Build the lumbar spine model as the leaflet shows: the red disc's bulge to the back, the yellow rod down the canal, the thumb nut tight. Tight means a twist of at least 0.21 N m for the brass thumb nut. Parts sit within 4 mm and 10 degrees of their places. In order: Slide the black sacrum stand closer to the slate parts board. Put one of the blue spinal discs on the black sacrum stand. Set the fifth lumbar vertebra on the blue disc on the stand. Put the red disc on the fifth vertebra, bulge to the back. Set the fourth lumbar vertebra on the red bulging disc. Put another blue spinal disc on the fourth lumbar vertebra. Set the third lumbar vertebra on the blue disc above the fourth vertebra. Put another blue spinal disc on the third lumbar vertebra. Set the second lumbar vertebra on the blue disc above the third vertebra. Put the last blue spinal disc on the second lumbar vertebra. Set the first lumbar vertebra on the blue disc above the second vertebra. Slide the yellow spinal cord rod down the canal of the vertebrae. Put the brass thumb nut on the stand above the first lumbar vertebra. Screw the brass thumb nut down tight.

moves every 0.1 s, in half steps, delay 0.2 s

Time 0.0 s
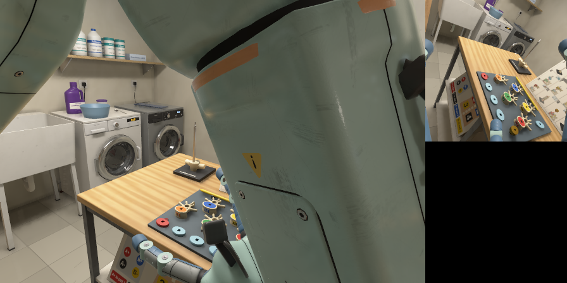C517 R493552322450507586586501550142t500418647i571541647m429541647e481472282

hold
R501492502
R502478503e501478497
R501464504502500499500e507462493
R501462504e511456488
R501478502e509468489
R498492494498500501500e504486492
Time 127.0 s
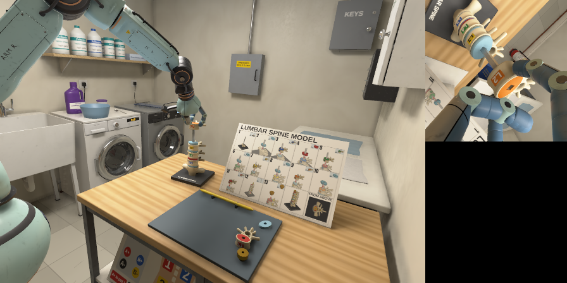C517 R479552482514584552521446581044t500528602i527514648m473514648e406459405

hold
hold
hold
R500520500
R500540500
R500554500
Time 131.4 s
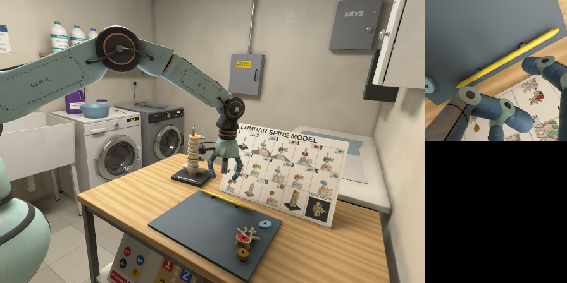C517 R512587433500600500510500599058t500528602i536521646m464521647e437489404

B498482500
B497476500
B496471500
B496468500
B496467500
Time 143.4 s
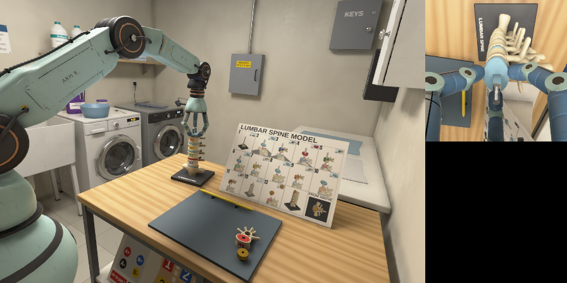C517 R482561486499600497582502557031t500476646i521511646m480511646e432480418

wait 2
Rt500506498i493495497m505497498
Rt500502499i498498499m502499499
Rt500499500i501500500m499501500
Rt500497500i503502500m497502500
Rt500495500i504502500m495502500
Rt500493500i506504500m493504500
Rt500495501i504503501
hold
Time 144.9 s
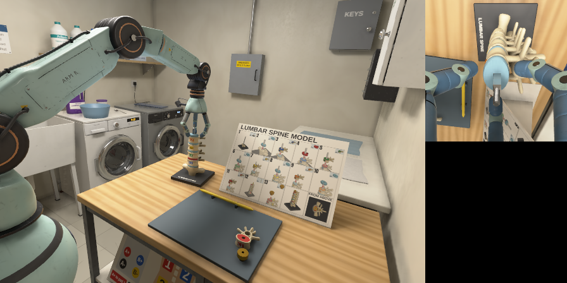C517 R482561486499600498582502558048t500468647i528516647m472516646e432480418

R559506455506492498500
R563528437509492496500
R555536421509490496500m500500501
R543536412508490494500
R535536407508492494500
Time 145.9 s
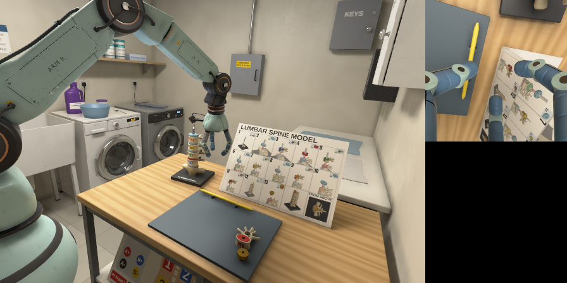C517 R504570452505599512572488568049t500468647i528516647m472516647e439467398

R520534403505492494500
R520534403505492494500
R520534403505492494500
R522534405504492492500
R522534402506492491500
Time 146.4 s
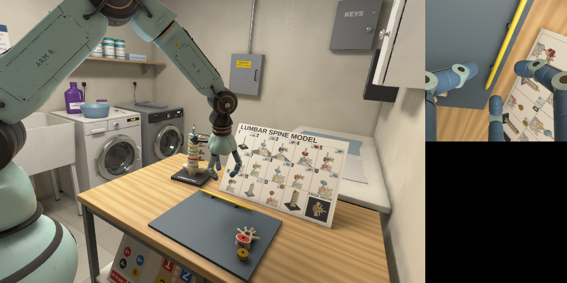C517 R510579425509598519566480573048t500468647i528516647m472516647e442463386

R521536400506492491500
R521536400504492492500
R520534403504492492500
R520532406503492491500
R519532409502492492500
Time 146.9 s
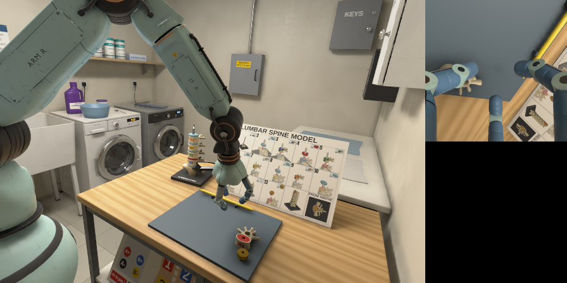C517 R516589399514596525558471576048t500468647i528516647m472516647e448464374

R514524429501494494500
R511516453
R505508479
R501502494499500498500
R500500500
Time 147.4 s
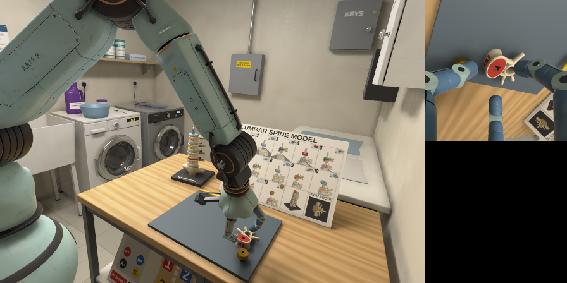C517 R520596378518594529552466578048t500468647i528516647m472516647e455468363

hold
Rt500510500i506504500m494504500
Rt500512501
Rt500521494
Rt500526486
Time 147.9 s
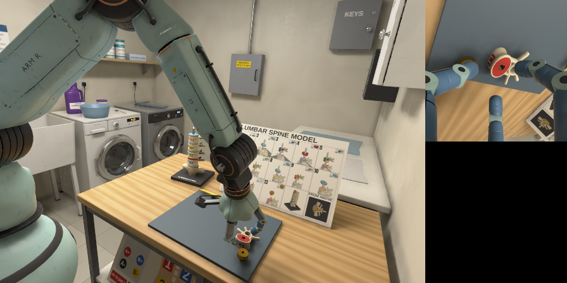C517 R521596377519594528552466579049t500470647i529517647m471516647e455468362

Rt500525484
Rt500521483
Rt500517485
Rt500514487
Rt500513483
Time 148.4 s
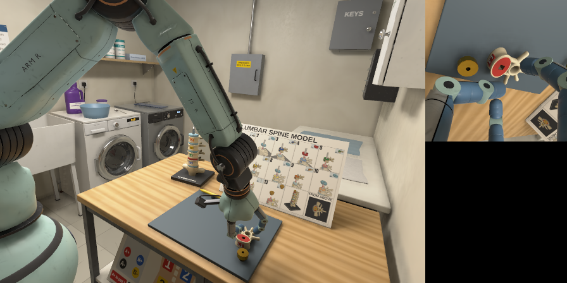C517 R521596377519594528552466579041t500506630i534520647m466520647e455468362

Rt500511485
Rt500507489
Rt500503493
Rt500501495
R500502500t500500496
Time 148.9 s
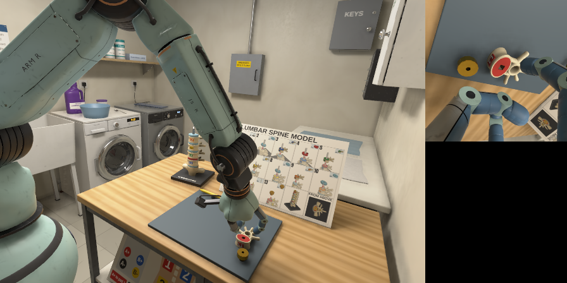C517 R521596377519594528552466579055t500527606i534520647m466520647e455468362

R502518503t500500497
R505534507
R507540507500498500500
R505538504t500500501
R501534502t500501502
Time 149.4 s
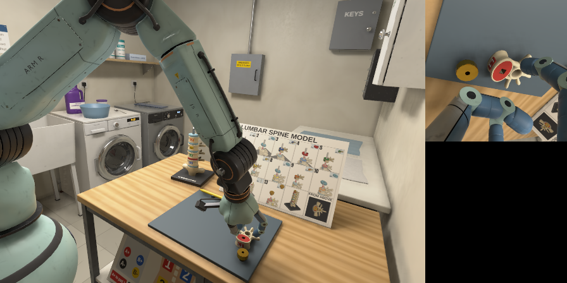C517 R521600378519594528552466579055t500528600i534520647m466520647e457470363

R500524500
R500514500
hold
hold
hold
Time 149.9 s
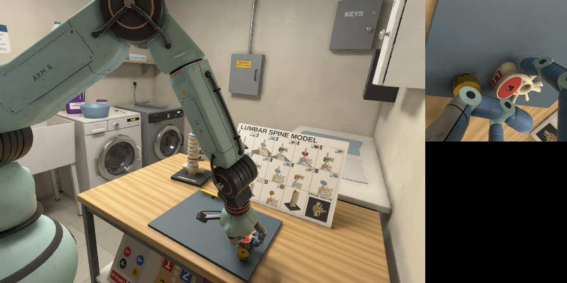C517 R522608379518594528551466579056t500529602i534520647m466520647e462476363

Ri491495500m508496500
Rm509495500
Ri491495500m509495500
Ri494496499m507496499
Ri491495498m511494498
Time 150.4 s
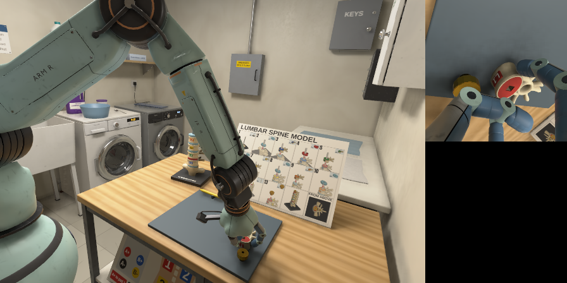C517 R522608379518594528551466579047t500529602i528516647m471517647e462476363

Ri488494497m512495497
Ri487496496m514495496
Ri485497496m516497495
Ri483499495m517498495
Ri482501495m518500495
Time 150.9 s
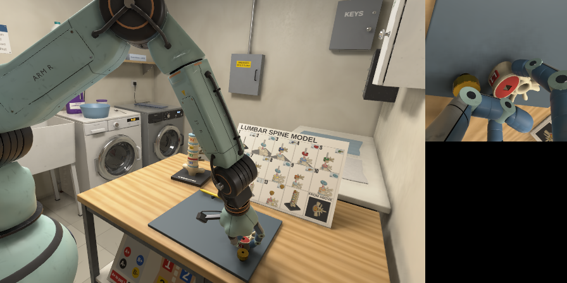C517 R522608379519594528551466579043t500529602i527513647m474513647e462475363

hold
hold
R499484503
R497466509
R490444524502498499500
R482426541503496501500
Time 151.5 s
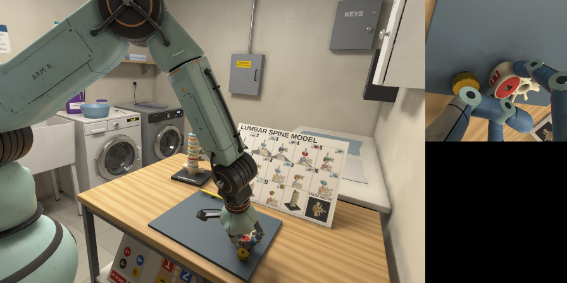C517 R522605379519594528551466579043t500529602i526515648m473514648e461475363

R476422556503496501500
R472426565501496502500
R471428574500496500500
R469432578502496499500
R466434577503496501500
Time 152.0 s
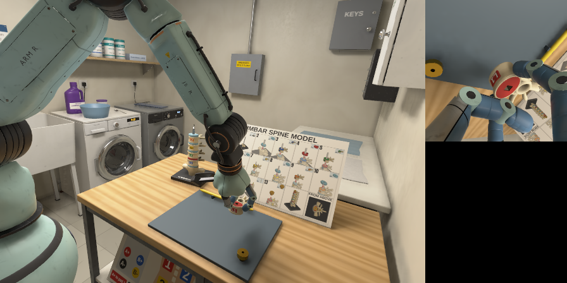C517 R516586393518594530549465580043t500529602i526515648m473514648e448463368

R468434576503496501500
R469436578503496501500
R468438580501496502500
R467438582501496502500
R465438583502496499500
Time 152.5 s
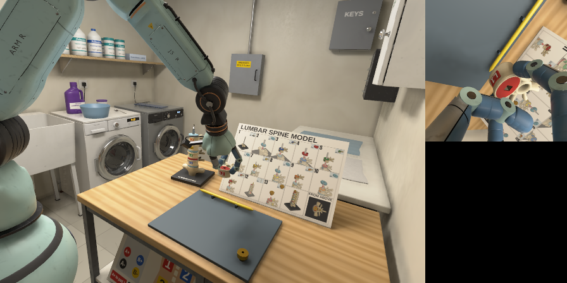C517 R507568414517593532546464581043t500529602i526515648m473514648e433454375

R466440584502496499500
R464444586503496501500
R467452586503496501500
R465456590
R463462594500496500500
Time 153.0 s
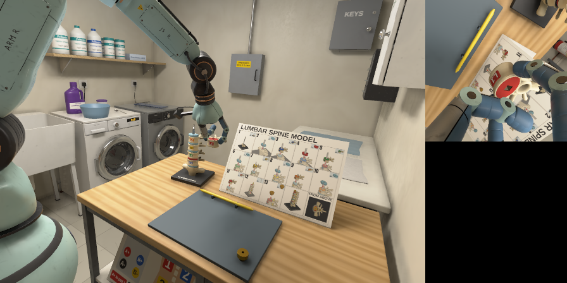C517 R498552437517593533543463582043t500529602i526515648m473514648e422450379

R461468595
R461476598502496499500
R459482599
R461490598
R463494594501496502500
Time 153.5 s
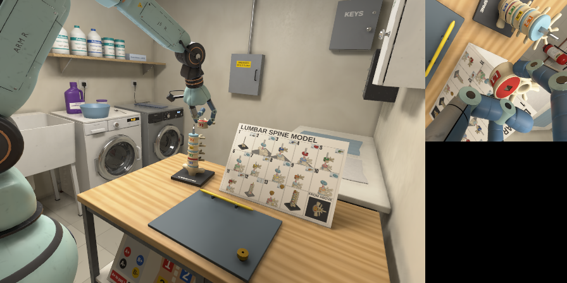C517 R487543463517593533540463584044t500529602i526515648m473514648e418450386

R469498575
R481500550
R491498526502500499500
hold
hold
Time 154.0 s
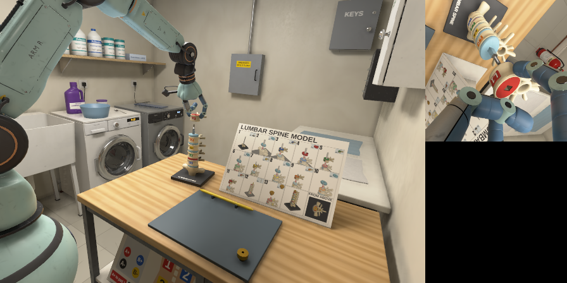C517 R479542483515593534539463584044t500529602i526515648m473514648e419455396

hold
hold
R499504498500498500500
R499508498498498501500
R499510498
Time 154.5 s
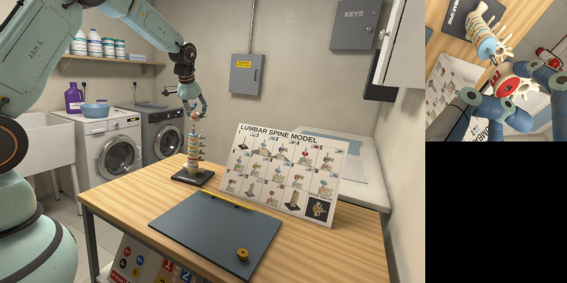C517 R479542483516593534539463584043t500529602i526515648m473514648e418455397

R497510499498498501500
R497510499497498499500
R499510498497498499500
R499510498
R500508500
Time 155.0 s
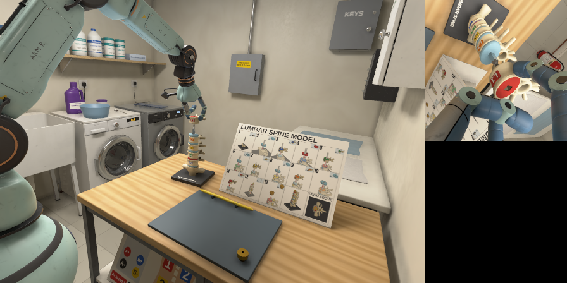C517 R479545483515593532538464586043t500529602i526515648m473514648e419456397

R500506500
R500506500
R500508500
R500508500
R499510498
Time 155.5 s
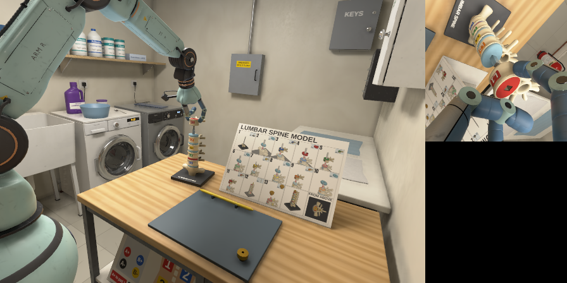C517 R479547483515594532537465586044t500529602i526515648m473514648e419457398

R500510500
R500510500
R500508500
R500510500
R500510500
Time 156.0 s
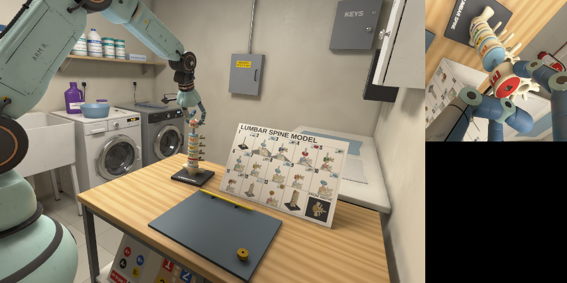C517 R479550483515594532537465586043t500529602i526515648m473514648e420457399

R500510500
R500510500
hold
hold
hold
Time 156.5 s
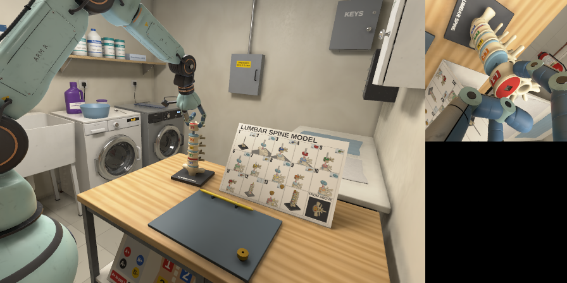C517 R479552483515594532537465586043t500529602i526515648m473514648e420458399

R500512500
R500522500
R500524500
R500516500
R500508500
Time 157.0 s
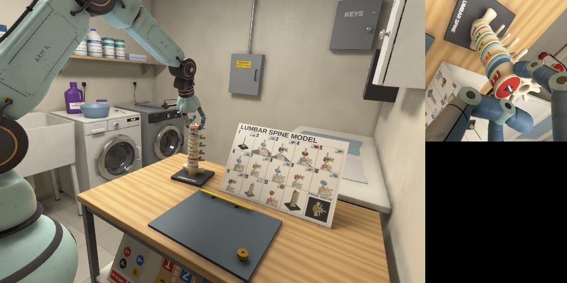C517 R479556483515594532537465586044t500529602i526515648m473514648e421458400

hold
hold
Ri506504500m494504500
Ri509505500m491505500
Ri509505500m491505500
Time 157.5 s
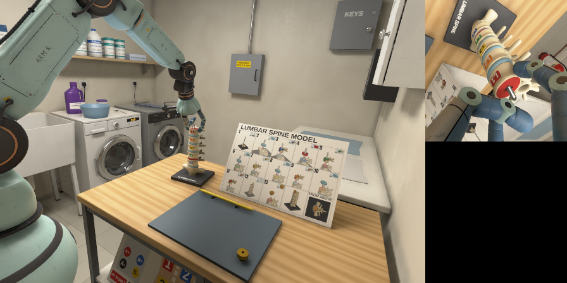C517 R479557483515594532537465586044t500529602i527515648m473514648e422459401

Ri508504499m492504499
Ri502501499m498501499
Ri499499499m501500499
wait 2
Rm501500500
hold
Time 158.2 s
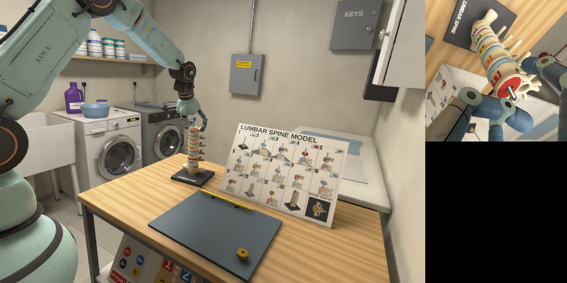C517 R479557483515594532537465586057t500529602i535520647m465520647e422459401

hold
R496498488498496501500
R493498473498488501500
R493498451498480501500
R497502436497474499500
R513512430497468499500
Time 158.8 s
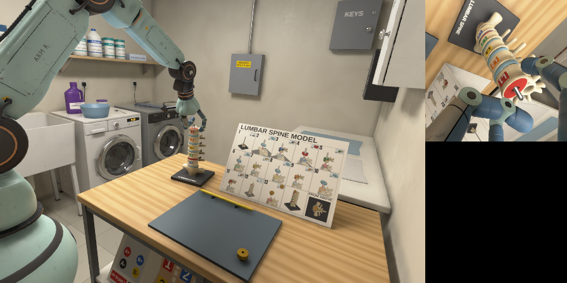C517 R478557479512594532532465588056t500529602i535520647m466520647e421458399

R531522432497464499500
R548530440497464499500
R557536448497466499500
R560538453497466499500
R561538455499464498500
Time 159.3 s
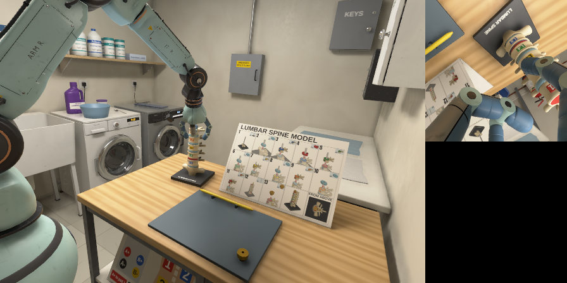C517 R485562462503594533504467594056t500529602i535520647m466520647e425456392

R562538457499464498500
R564540458499466498500
R564540458501466497500
R562540457501466497500
R564540456501466497500
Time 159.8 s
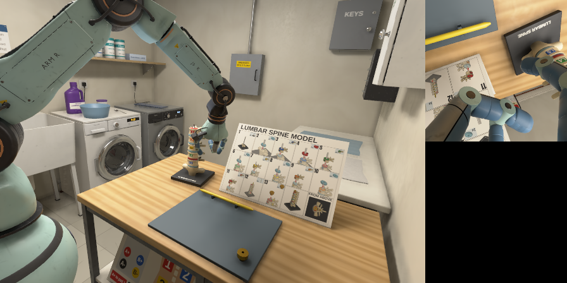C517 R501573449493595531472468591056t500529602i535520647m466520647e440465392

R562540457501466497500
R563542454501464497500
R561542455502466496500
R563542454502466496500
R563542454502466496500
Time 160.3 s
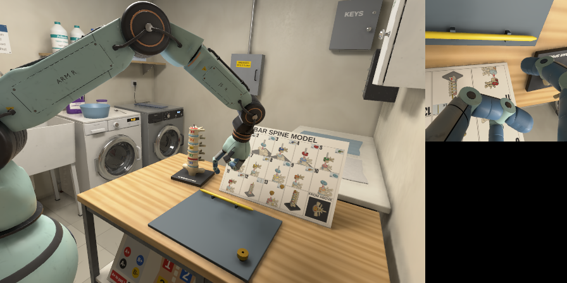C517 R518584437485595528444469576056t500529602i535520647m466520647e456479390

R562542452502466496500
R557540456502468496500
R545532464502474496500
R532522476502484496500
R518512487502492499500
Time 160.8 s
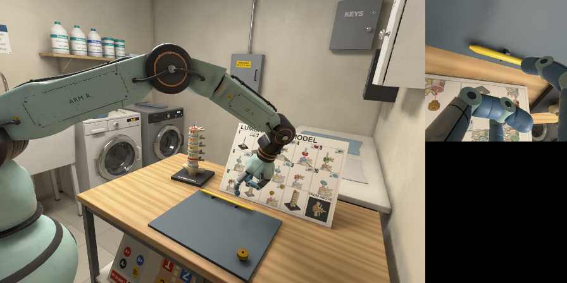C517 R534595424479595524422469554056t500529602i535520647m466520647e470498386

R505504497
hold
hold
Ri491495500m508495500
Ri490495500m510494500
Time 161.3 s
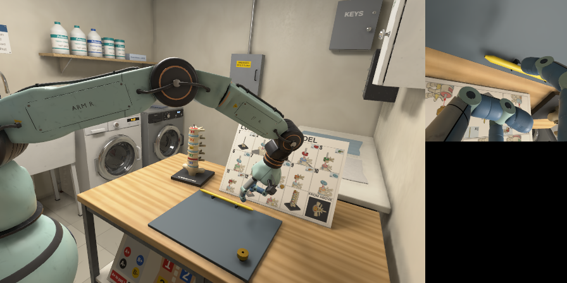C517 R537597422478595524419469550056t500529602i535520647m466520647e473505384

Ri490495500m510494500
Ri494497500m506497500
hold
hold
hold
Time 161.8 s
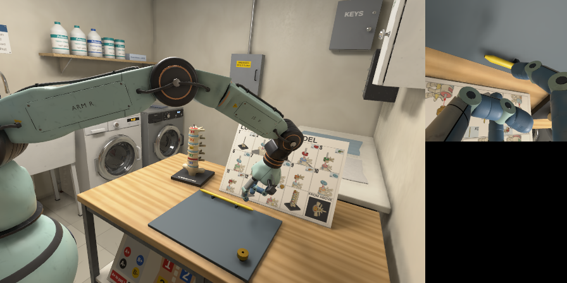C517 R537597422478595524419469550040t500529602i524514647m476513647e473504384

hold
hold
R495520503
R492538506
R493544507500502500500
R496540505
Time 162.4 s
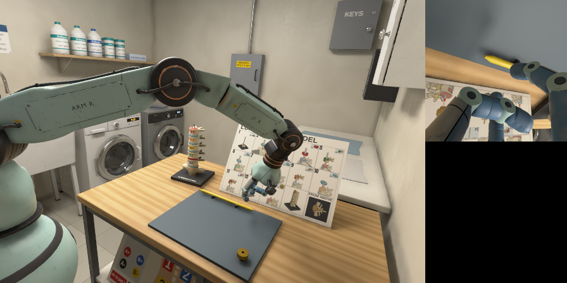C517 R537598422478595524419469550039t500529602i523513647m477513647e473505384

R497534502
R498526501
R500514500
hold
hold
